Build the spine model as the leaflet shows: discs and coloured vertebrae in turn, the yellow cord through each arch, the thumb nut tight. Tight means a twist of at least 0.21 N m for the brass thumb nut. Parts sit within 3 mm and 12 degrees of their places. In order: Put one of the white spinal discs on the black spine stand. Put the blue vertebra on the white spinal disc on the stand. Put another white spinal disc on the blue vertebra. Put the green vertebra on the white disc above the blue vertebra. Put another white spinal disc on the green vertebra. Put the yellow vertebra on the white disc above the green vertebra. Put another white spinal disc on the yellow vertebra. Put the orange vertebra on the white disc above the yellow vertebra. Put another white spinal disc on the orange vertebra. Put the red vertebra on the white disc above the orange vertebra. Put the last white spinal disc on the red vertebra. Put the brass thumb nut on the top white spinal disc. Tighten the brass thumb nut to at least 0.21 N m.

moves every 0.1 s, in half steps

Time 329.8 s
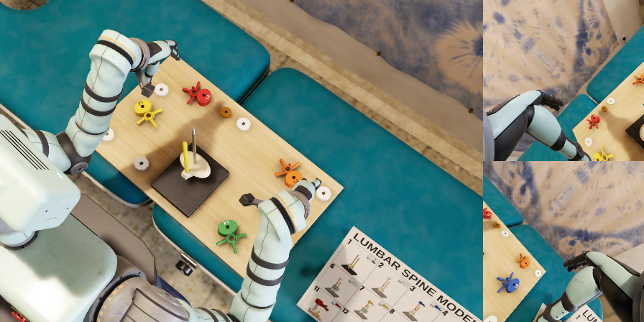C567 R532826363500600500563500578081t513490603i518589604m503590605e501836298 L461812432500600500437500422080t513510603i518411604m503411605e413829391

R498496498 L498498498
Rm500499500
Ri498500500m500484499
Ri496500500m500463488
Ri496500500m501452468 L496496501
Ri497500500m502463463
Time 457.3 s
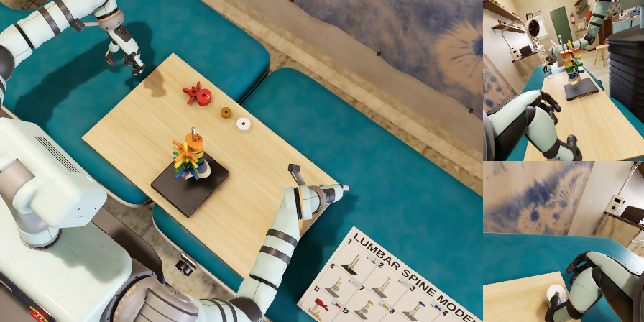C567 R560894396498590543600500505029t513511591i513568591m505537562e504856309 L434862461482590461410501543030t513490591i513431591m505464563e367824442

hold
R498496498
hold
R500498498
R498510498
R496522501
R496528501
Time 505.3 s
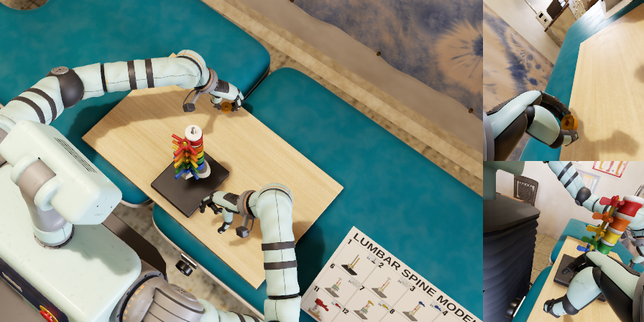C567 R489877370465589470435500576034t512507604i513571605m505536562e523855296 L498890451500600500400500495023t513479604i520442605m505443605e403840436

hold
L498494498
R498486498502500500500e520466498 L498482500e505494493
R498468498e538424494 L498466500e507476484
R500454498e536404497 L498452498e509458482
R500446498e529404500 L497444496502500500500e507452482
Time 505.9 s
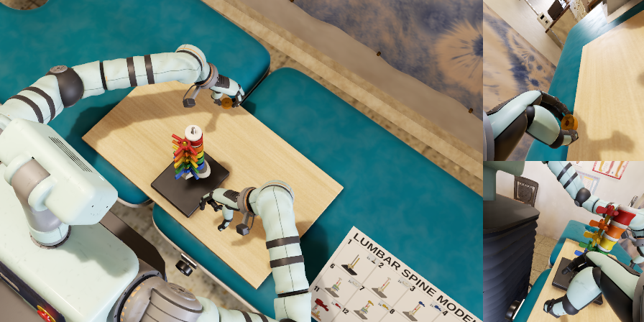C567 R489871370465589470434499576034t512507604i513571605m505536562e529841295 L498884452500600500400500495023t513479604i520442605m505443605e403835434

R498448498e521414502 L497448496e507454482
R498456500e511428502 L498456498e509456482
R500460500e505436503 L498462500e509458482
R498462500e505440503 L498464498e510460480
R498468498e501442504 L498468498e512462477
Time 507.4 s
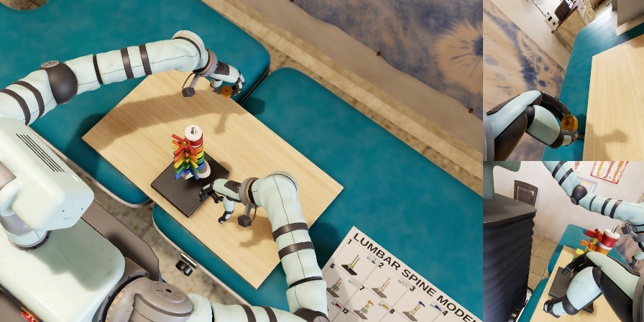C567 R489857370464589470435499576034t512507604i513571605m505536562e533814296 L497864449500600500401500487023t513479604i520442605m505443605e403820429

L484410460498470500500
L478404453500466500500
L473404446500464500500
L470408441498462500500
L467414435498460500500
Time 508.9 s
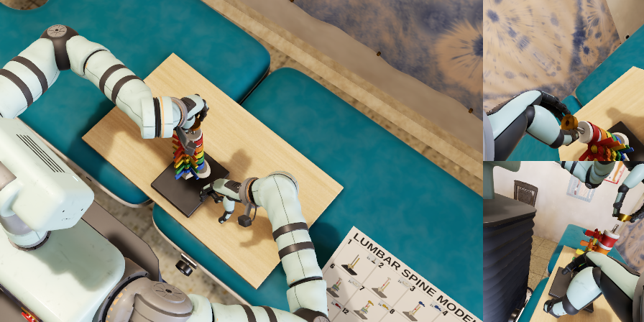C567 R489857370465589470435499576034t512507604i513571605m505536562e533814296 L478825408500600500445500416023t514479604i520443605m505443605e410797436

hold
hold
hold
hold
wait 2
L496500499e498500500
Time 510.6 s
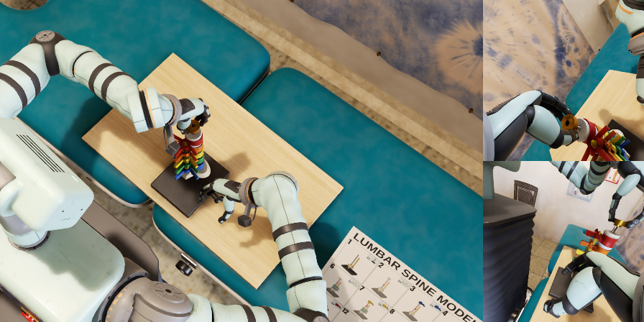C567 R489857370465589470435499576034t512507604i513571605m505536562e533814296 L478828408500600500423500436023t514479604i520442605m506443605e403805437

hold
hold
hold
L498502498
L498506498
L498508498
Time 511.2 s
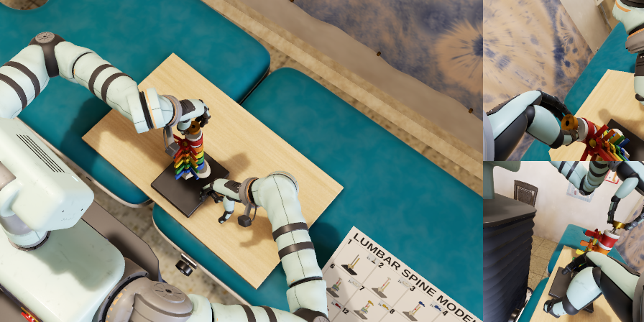C567 R489857370465589470435499576034t512507604i513571605m505536562e533814296 L478830408500600500423500437023t514479604i520442605m506443605e402806437

L498506498
L498504498
L496504499500506500500
L498502498500542500500
L498498500500580500500e450530504
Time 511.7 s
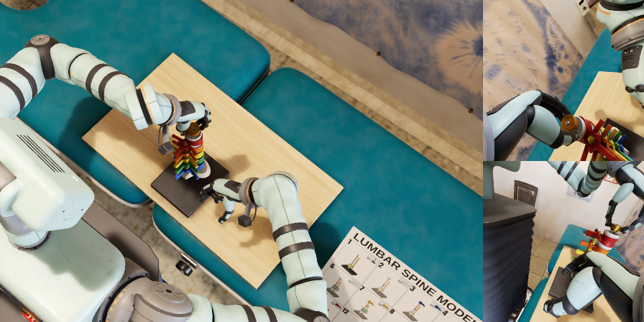C567 R489857370465589470435499576034t512507604i513571605m505536562e533814296 L478831408499600500411499455023t513479604i520442605m505443605e399809437

L498498500500596498500
L498498500500598498500
L498498498500600498500t499491498e480508502
L500498498500600498500
L500498498500600500500e522498496
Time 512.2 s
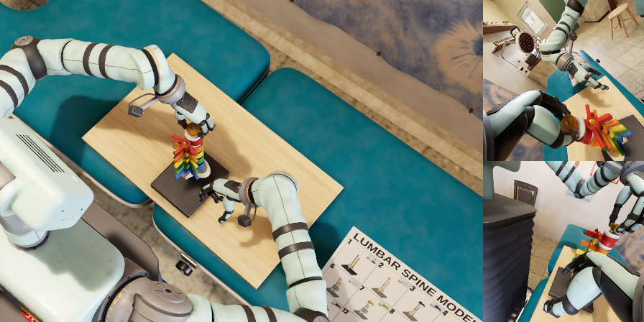C567 R489857370465589470435499576034t512507604i513571605m505536562e533815296 L478831408500600500411500546023t514479604i520442605m505444605e392812438

L500498498500600500500
L498498498498600500500
L498498498498598500500e561474488
L500498498500598500500
L497498496500600500500
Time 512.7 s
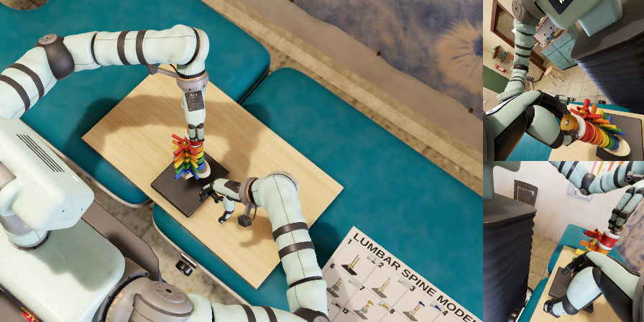C567 R489857370465589470435499576034t512507604i513571605m505536562e533814296 L478831408500600499485501599023t513479604i520442605m506443605e406806436

L497498496500600500500
L498498498502592500500
L498496498502556500500
hold
hold
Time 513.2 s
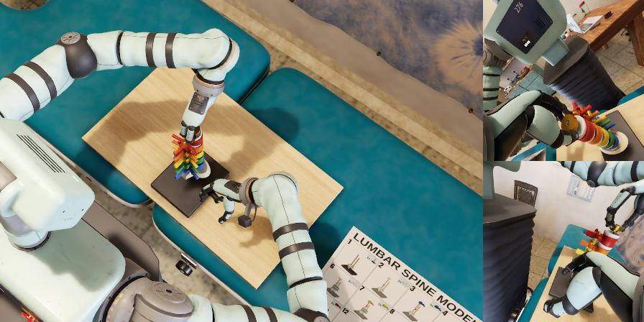C567 R489857370465589470435499576034t512507604i513571605m505536562e533814296 L478831407501600499538501592023t513479604i520443605m506444605e418797431

L496498499t499493498i499504499m500503499
L496498501502488502500t500498500i500501500m500501500
L496498501500452502500t500501500i500499500m500499500e469530510
L496498499500418500500i500498500m500499500
L494498501500404498500t501502500i500498500m500498500
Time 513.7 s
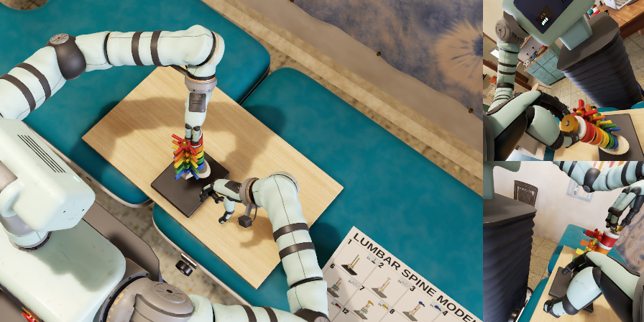C567 R489857370464589470435499576034t512507604i513571605m505536562e533814296 L478832407499600500496500600027t513482605i520441605m506442605e412802434

L494498501500402498500t501502500i500497500m500497500
L496498499500400498500t501503500m500497500e433540513
L498498498500400500500i500498500
L498498500500400498500t500501500m500498500
L498498498500400498500e458514504
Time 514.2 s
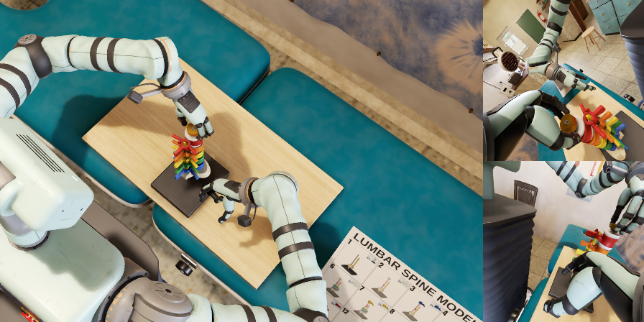C567 R489857370465589470435499576034t512507604i513571605m505536562e533815296 L478832408499600501416499554033t514484605i520438605m506439605e394810438

L498496498498402498500
L498496498500402498500t499500500e494502501
L498498498500402500500
L499496496500400500500
L500496498500400500500e553482491
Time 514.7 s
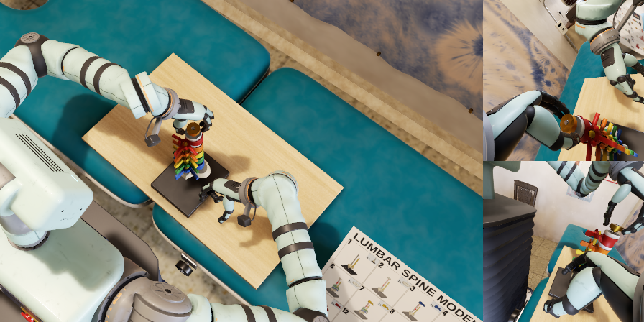C567 R489857370465589470435499576034t512507604i513571605m505536562e533814296 L478832408500600499407499463033t513484605i520438605m506438605e395809439

L500498498502400500500t500497500i500502500m500503500
L498498498502402502500t500494500i500505500m500505500
L498496498502410502500m500505500e576416493
L498494498502448500500t500495500i500505500m500505500
L498494500502496502500t500499500i500501500m500501500e507480503
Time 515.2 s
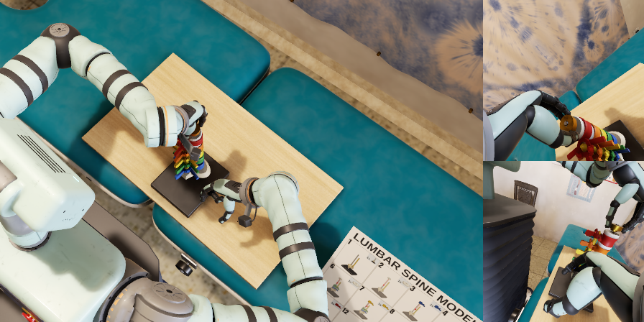C567 R489857370464589470435499576034t512507604i513571605m505536562e533814296 L478832407501600500452500412025t512480605i520443605m506442606e411796437

L496496499500550502500t501495499i500501500m500503499e463538507
L496496499500590500500t501490498i499503499m499504498
L494498501500606500500t501488497i499505499m499506498
L496498501500608498500
L498498500500610498500t499489497i499507498m500507498
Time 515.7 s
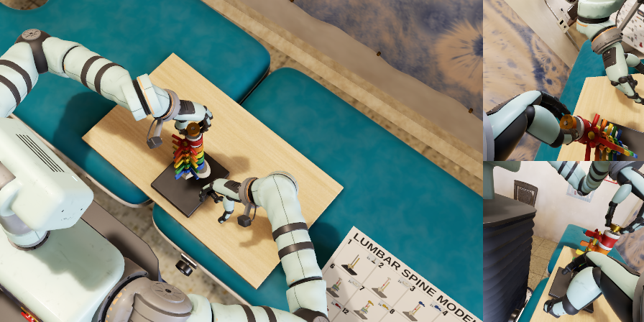C567 R489857370465589470435499576034t512507604i513571605m505536562e533815296 L478832407499600500402499479023t514478604i520442605m505442605e395807439

L498496500500610498500e462516504
L498496500500608498500
L498496502500608498500t498489497
L498496502500608498500e533496491
L498496500498608498500
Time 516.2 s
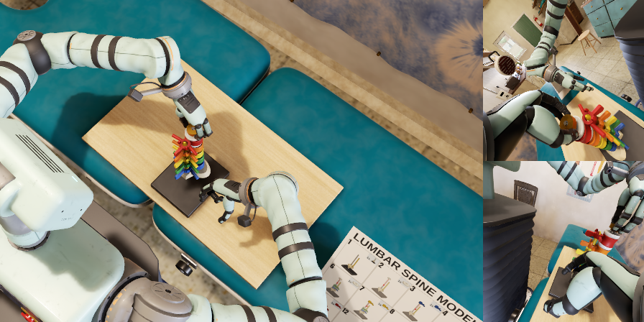C567 R489857370465589470435499576034t512507604i513571605m505536562e533814296 L478832407500600501432500573023t514478604i520443605m505442606e394808439

L498496500498608500500
L500496500500608500500
L500496500500610500500
L500496498500602500500
L500494498500564500500
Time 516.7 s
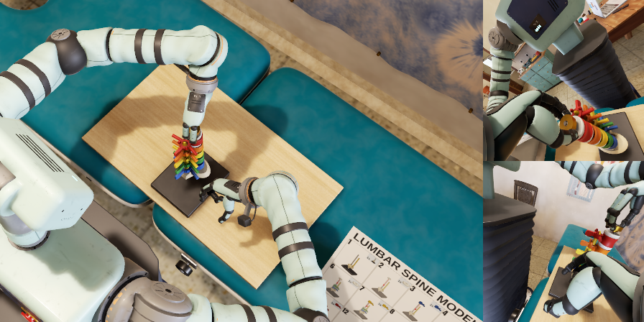C567 R489857370465589470435499576034t512507604i513571605m505536562e533814296 L478832408500600500521500598023t514479604i520443605m505443606e413798434

hold
hold
Lt497489497i500505499
Lt498492498i500504499m500505498
L500496498500498500500t499497500i500501500m500502500
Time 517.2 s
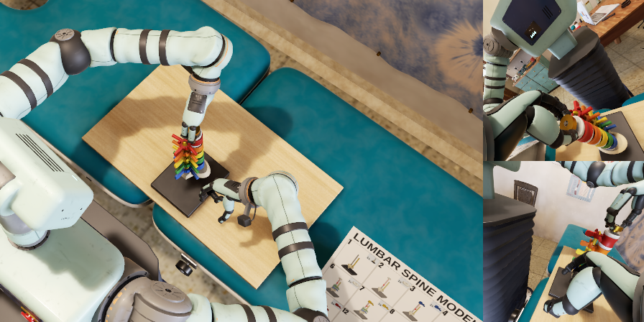C567 R489857370465589470435499576034t512507604i513571605m505536562e533814296 L478832408500600500525500597023t513479604i520443605m505442606e415797433

L498496498500488500500t500501500i499500500m500499500e494514501
L498496498500450500500t500501500i499499500m500499500
L498498498500410500500t500502500i500498500m500498500
L496498501500394500500t501502500i500497500m500497500
L496498501500392498500t501503500i500496500m500496500
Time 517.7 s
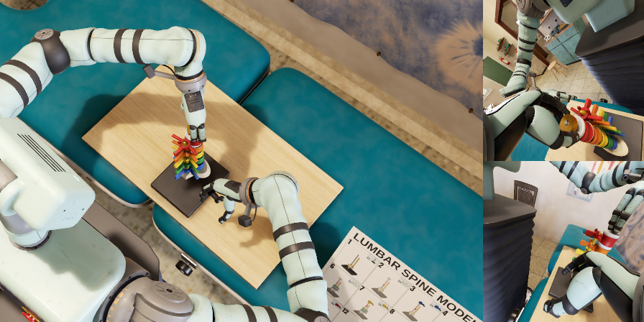C567 R489857370464589470435499576034t512507604i513571605m505536562e533815296 L478832408499600501458499591029t513482605i520440605m505440606e403804438

L496498499500392498500i500498500e431528514
L496496499500392498500t500501500i500499500
L498496498500392498500e459508508
L500498498500392498500t499500500i500499500
L500498498500390498500e504496499
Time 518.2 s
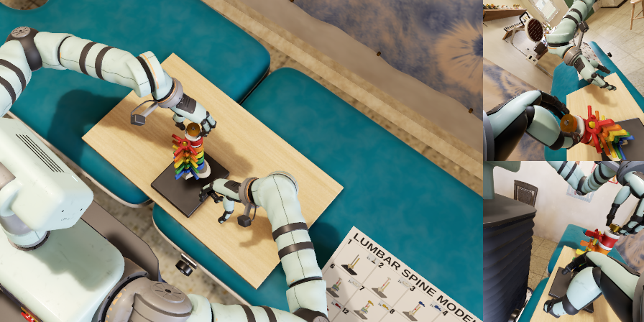C567 R489857370465589470435499576034t512507604i513571605m505536562e533815296 L478832408499600500401499511033t513484605i520438605m505437606e391807441

L498498498500390498500
L498496498500392498500
L498496498500392500500t500496500i500503500m500504499
L500498498502390502500t500494500i500505500m500506499
L500496498502398502500
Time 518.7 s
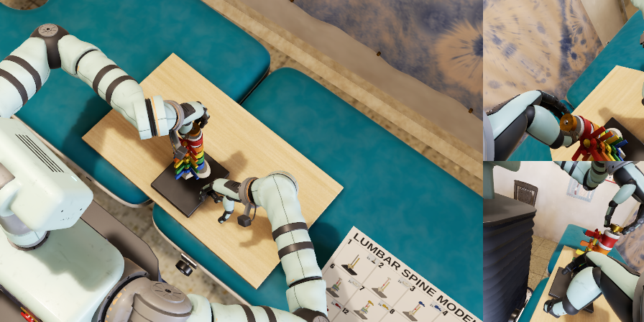C567 R489857370465589470435499576034t512507604i513571605m505536562e533814296 L478832407500600498440498420027t513480605i520441605m505441605e405800438

L500494500504442499500t500495500i500505500m500505500
L498494500504496499500t500499500i500501500m500501500
L496496499500550502500t501494499i500501500
L494498499500588502500t502490497i499503499m500503498
L494498501502604498500t501488497i499505499m500505498
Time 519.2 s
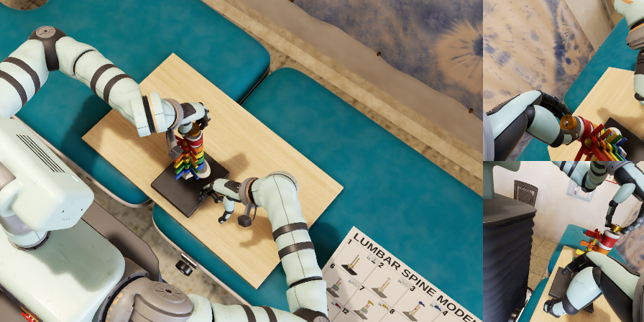C567 R489857370465589470435499576034t512507604i513571605m505536562e533814296 L478832407499600499419499442024t514478604i520442605m505441605e403802438

L496498501502608498500m500506498e427546511
L498496500500610498500t498490497i500507498m500506498
L498498502500608498500
L498498502500608498500e485506499
L498496500500608500500
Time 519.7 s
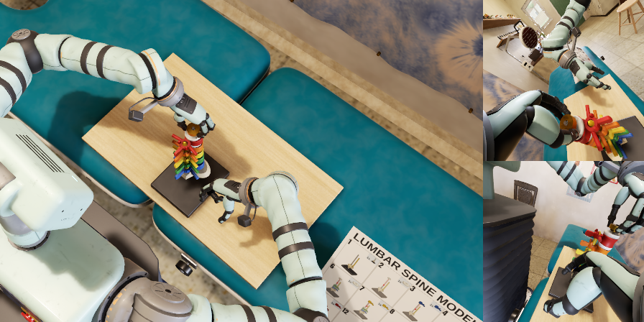C567 R489857370465589470435499576034t512507604i513571605m505536562e533814296 L478832407499600501408499540023t514478604i521443605m505442605e391808440

L498496500498608500500e535494493
L500496500498608500500
L500496500498608500500
L498496500500608500500
L500496498500610500500
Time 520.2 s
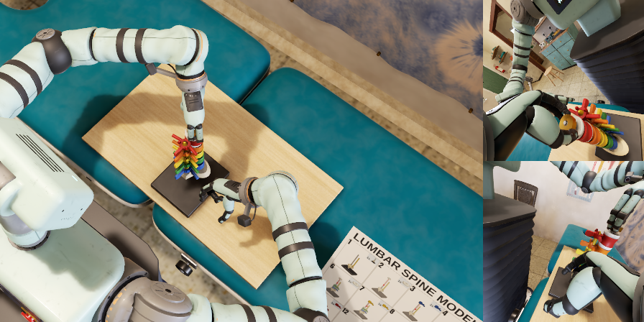C567 R489857370465589470435499576034t512507604i513571605m505536562e533814296 L478832408500600500487500599023t513478604i521443605m505442605e405803437

L500496498500602500500
L500494498500562500500
L498494498500522502500
hold
hold
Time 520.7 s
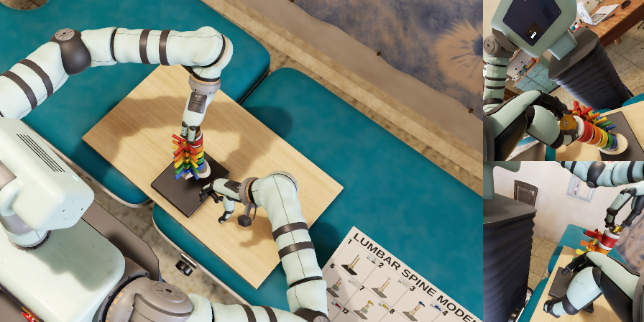C567 R489857370465589470435499576034t512507604i513571605m505536562e533815296 L478832408500600499525501597023t514478604i521443605m505442605e415797434

Lt498492498i499503499m500504499
hold
Lt498492499
L497494496
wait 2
L500496498500496500500t499493498m500503499
L500496498500486500500t500498500i500501500m500501500
L497496496500450500500t500501500i500499500m500499500e465530511
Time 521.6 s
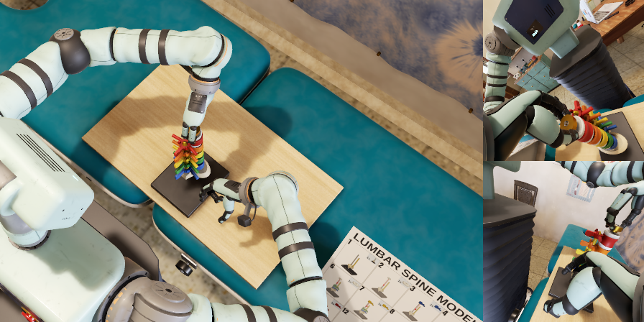C567 R489857370465589470435499576034t512507604i513571605m505536562e533814296 L478832408500600500520500598024t513479605i520443605m506442605e414797434

L497498496500412500500t500502500m500499500
L496498501500396498500t500501500i500497500m500498500
L496496501500392498500t501501500i500497500m500497500
L496498499500390498500t501502500i500497500m500497500e432526516
L496498499500390498500
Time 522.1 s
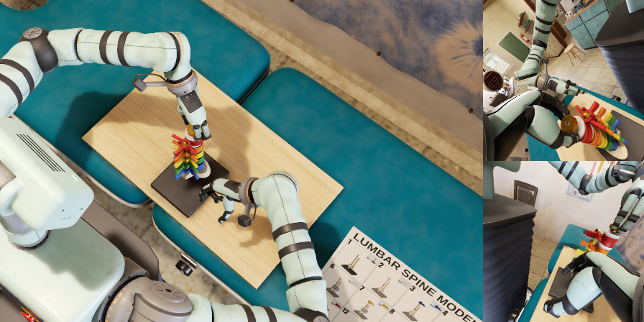C567 R489857370465589470435499576034t512507604i513571605m505536562e533815296 L478832407500600500432499574030t513482605i520440605m506439605e396806440

L498498498500392498500t500502499e459506508
L498498498498392498500i500499501
L498498498498392500500e504494501
L498498498500392500500
L500496498502392500500
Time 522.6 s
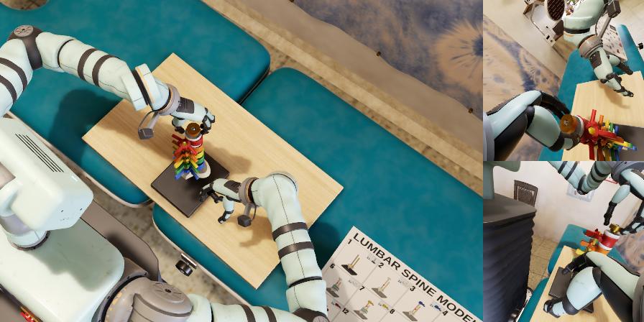C567 R489857370465589470435499576034t512507604i513571605m505536562e533814296 L478832407499600499402499480033t513484604i520438606m506438605e393805441

L500496498502390500500t499498500i500504500m500503500
L500496498502390500500t499495501i500507500m500505500
L498496498502400502500t500496500m500505500
L498496500504442501500t500495500i500507500m500501500
L496496501504494501500t500495500i499501500
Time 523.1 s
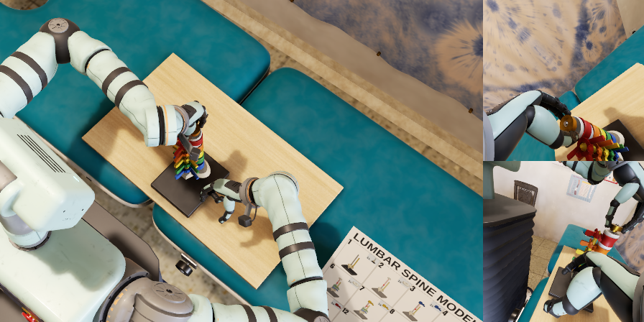C567 R489857370464589470435499576034t512507604i513571605m505536562e533814296 L478832407500600499453500412025t513481605i521444606m506441606e411792437

L494496499500550500500t500498500i499503499m500502499
L494498499498590500500t501495499i499505499m500504499
L494498501500604500500t501492498i499508498m500507498e420568510
L496498501502608498500t500490497i499509497
L496498501502610498500
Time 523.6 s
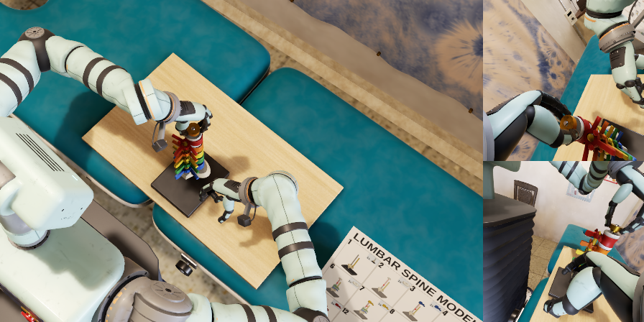C567 R489857370465589470435499576034t512507604i513571605m505536562e533814296 L478832407499600499405499469023t514479604i520444606m506442605e395806440

L496498501502610498500i499508498e460514506
L496496501500608498500
L496496503498608498500e511502496
L498496502498608498500
L498496500500608500500
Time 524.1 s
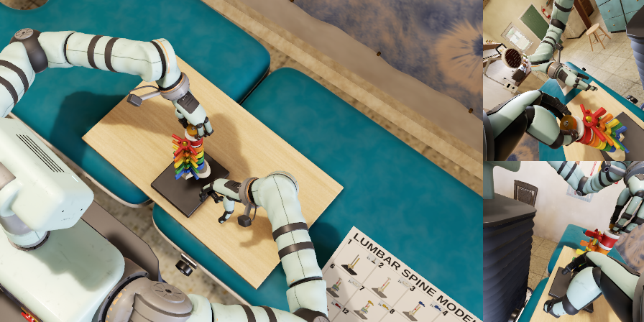C567 R489857370465589470435499576034t512507604i513571605m505536562e533814296 L478832407500600500425500566023t514479604i521444606m506442605e394807440

L498496500500608500500e570480484
L500496500500610500500
L500496498500610500500
L498496498500602500500
L500496498500562500500
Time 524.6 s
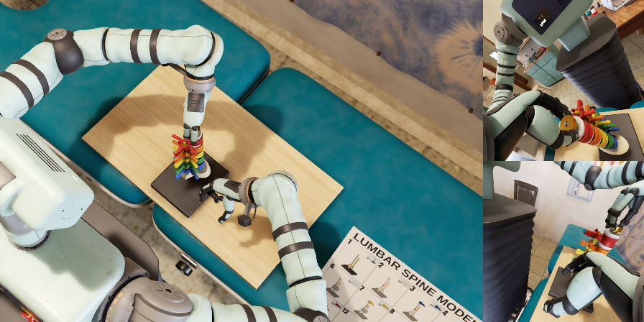C567 R489857370465589470435499576034t512507604i513571605m505536562e533814296 L478832407500600499515501599023t514479604i521444606m506443605e413799434

L500494498500522500500
Lt498490498
hold
Lt498492498i499505498m500503499
L498496498502498500500t500497500i500502500m500501500
